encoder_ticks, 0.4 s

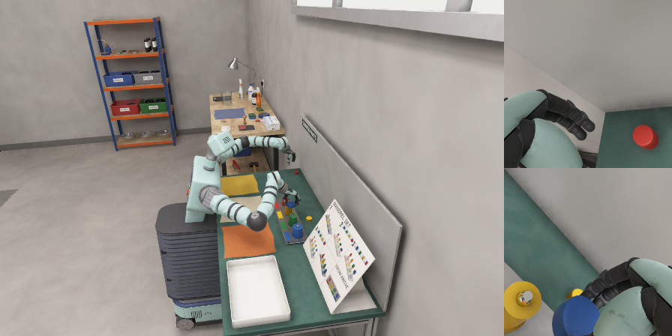R joints 79 73 -40 123 99 -107 97, 542 -202 111, 0 1 -100, 100 4 0, 37, tips 14 12 104, 18 62 105, 3 62 105. L joints 95 70 -64 85 93 -110 117, 667 351 94, 0 0 -100, -70 -72 0, 48, tips 13 -9 105, 17 -70 105, 4 -70 105. Torso joints 123. Base. Camera 189 -1733 1131, 8 89 -45, 99 -12 -4
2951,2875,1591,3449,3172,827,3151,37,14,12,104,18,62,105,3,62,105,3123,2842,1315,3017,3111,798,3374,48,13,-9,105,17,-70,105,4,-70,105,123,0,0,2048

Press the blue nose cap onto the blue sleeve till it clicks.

2837,3008,1661,3434,3157,922,3074,22,15,42,96,17,42,99,4,52,102,3123,2841,1314,3015,3110,799,3373,48,13,-9,105,17,-70,105,4,-69,105,124,0,0,2048
